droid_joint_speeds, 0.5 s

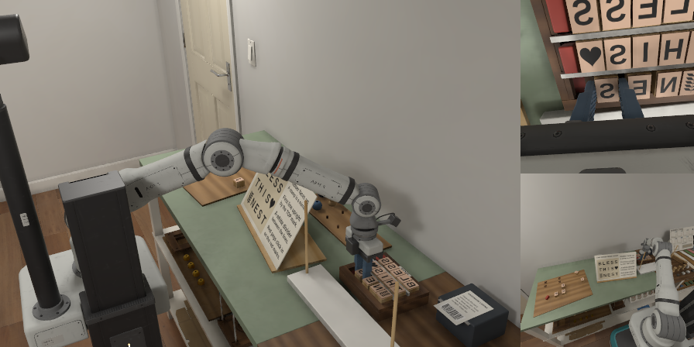R joints 118 61 58 0 62 -26, -279 -626 54, -1 0 -100, -100 4 1, 27. Torso joints 546. Base. Camera -1253 73 978, 82 -35 -46, -42 -91 -5

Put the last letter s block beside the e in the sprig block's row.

[0.00, 0.00, 0.00, 0.00, 0.00, 0.00, 1.00, 0.000, 0.000, 0.000, 0.000]
